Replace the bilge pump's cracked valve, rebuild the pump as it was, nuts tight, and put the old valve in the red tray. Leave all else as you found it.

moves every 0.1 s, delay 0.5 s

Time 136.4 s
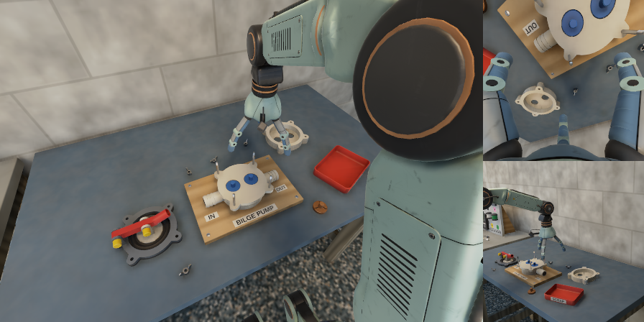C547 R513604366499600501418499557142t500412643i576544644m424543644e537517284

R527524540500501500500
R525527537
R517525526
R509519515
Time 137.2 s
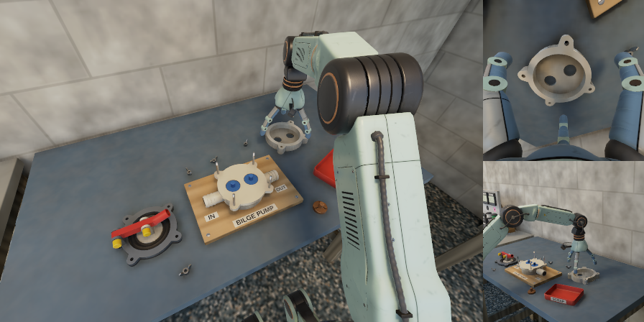C547 R540622403499600499418500558142t500412643i576544643m424544643e542540317

hold
R500507500
R500515500499500499500
R500518500
R500516501
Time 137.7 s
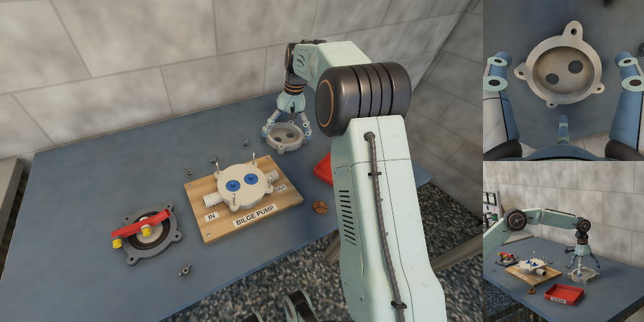C547 R541626406500600500418499558142t500412643i576544643m424544643e544545321

R500509500
hold
hold
Rt500507504i496498503m504498503
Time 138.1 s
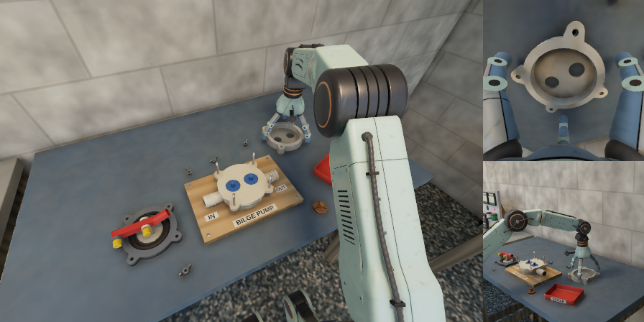C547 R541629406500600500418500558142t500412643i576544643m424544643e543546322

R500500500500499500500
Ri495497503m504498503
Ri494496502m505497502
Rt500502500i494497501m506496501
Ri495498500
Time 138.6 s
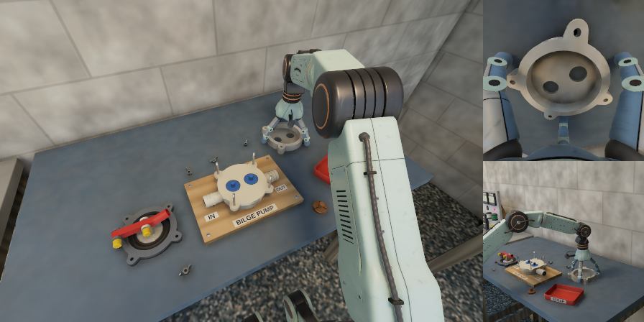C547 R541634406500600499418501558142t500412643i576544643m424544643e543547322

Rt500503500i497498500m504498500
Rt500504500i501500500m504498500
Rm500501500
Rt500503499m499501500
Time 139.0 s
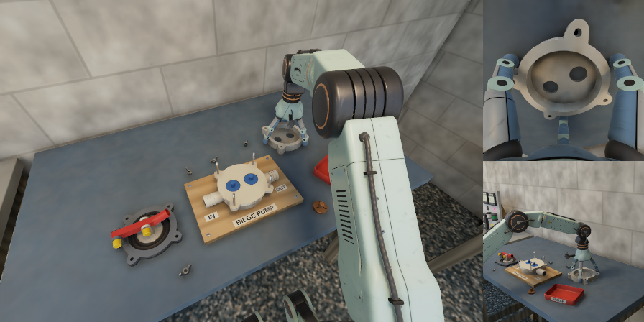C547 R541634406500600499418501557142t500419647i571541647m428541646e543547322

Rt500502501i494497502m505497502
Rt500507502i486493503m514492503
Rt500513503i480489504m520488503
Rt500514503i480489504m520489503
hold
R500499500
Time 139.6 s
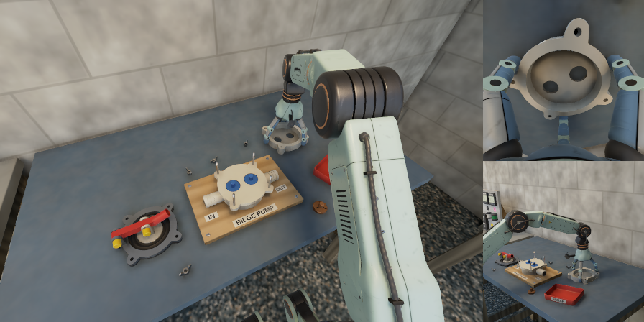C547 R541634406500600499418501557139t500423647i568539647m434539647e543547322

R500492500
R499483498i481490504
R494470490
R488460481
R483459472
R479464465
R475469460
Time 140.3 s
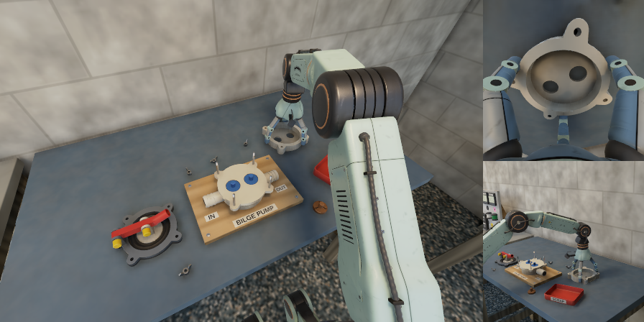C547 R541633406501600499418501557134t500425648i566537647m435537647e543547322

R474474458
R473478456i482489504m519489504
R472481455
R472483455
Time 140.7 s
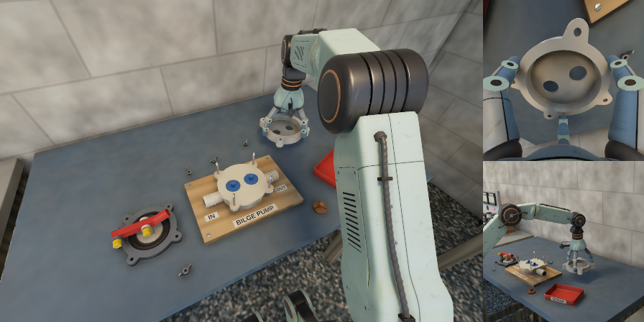C547 R537618399501600500418501557134t500425648i566537647m435537647e541537313

R472486455
R471489453
R472492453
R472497455
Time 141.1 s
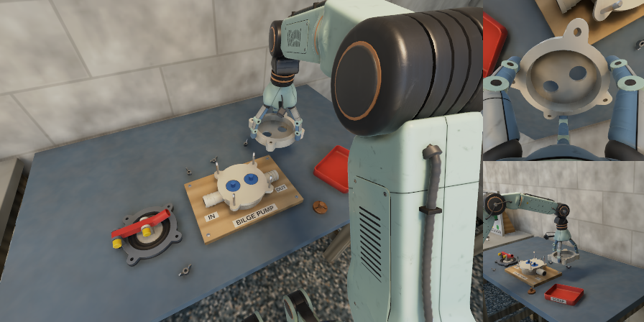C547 R525606380501600500418500557134t500425648i566537647m436537647e538523296

R473503458
R481509470m518488503
R490513484
R496509495
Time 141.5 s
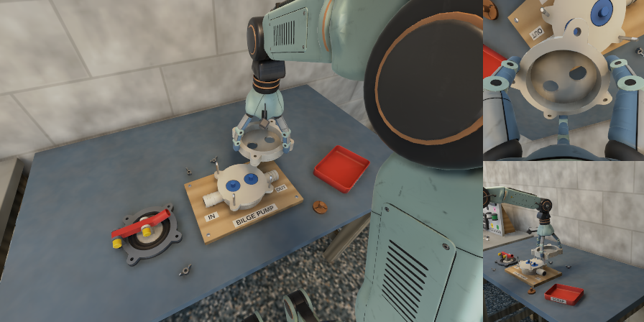C547 R514600363501600500418500557134t500425648i566537647m436537647e538515279

hold
hold
hold
hold
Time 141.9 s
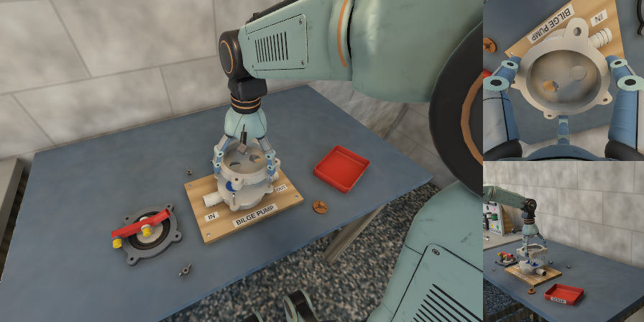C547 R502601343501600500418501557134t500425648i566537647m436537647e540512269

hold
hold
R500501501
R499503501500499500500i482488504
R499504501
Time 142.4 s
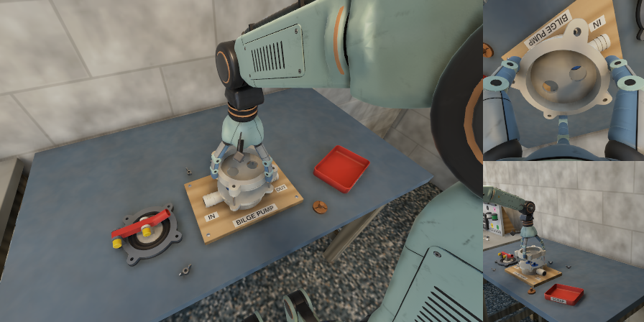C547 R501603342501600500418501557134t500425647i566537647m435536647e540512269

R500503500
R500504500
R500505500
R500509500
R500511500
